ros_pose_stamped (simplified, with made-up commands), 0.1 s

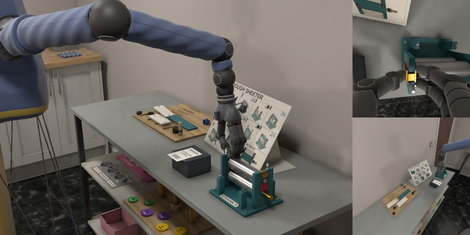R 775 -651 147, 3 -16 -99, 22 -96 17, 17, tips 0 -21 176, 15 18 178, -15 20 177. Base. Camera 195 -2004 812, 26 90 -34, 96 -28 -3
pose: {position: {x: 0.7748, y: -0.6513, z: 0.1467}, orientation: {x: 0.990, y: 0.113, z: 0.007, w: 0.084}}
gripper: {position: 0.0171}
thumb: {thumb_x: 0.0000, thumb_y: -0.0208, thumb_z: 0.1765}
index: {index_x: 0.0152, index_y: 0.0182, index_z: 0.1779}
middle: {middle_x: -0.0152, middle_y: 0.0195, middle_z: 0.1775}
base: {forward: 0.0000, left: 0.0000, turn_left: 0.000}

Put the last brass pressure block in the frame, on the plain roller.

pose: {position: {x: 0.7753, y: -0.6513, z: 0.1465}, orientation: {x: 0.990, y: 0.114, z: 0.006, w: 0.083}}
gripper: {position: 0.0198}
thumb: {thumb_x: 0.0000, thumb_y: -0.0227, thumb_z: 0.1765}
index: {index_x: 0.0152, index_y: 0.0202, index_z: 0.1779}
middle: {middle_x: -0.0152, middle_y: 0.0215, middle_z: 0.1775}
